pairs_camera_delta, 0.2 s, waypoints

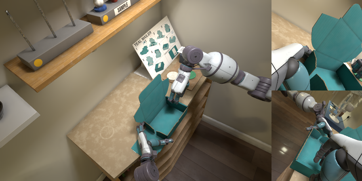R 241 41 943, 11 62 78, -67 62 -41, 35, tips 22 30 154, 30 86 155, 6 85 154. L 118 215 908, 69 -34 63, 72 42 -56, 119, tips 20 33 141, 30 -147 142, 6 -148 143. Base. Camera 1722, -14 -66 -74

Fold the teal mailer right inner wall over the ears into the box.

R: position x=+8 y=+0 z=+11 rotation rx=-0.2 ry=+0.3 rz=-0.2 thumb thumb_x=+0 thumb_y=+0 thumb_z=+0 index index_x=+0 index_y=+0 index_z=+0 middle middle_x=+0 middle_y=-1 middle_z=+0 | L: position x=+1 y=-1 z=+0 thumb thumb_x=+1 thumb_y=-2 thumb_z=+1 index index_x=+0 index_y=+0 index_z=+0 middle middle_x=+0 middle_y=+0 middle_z=+0 | base forward=+0 left=+0 turn_left=+0.0
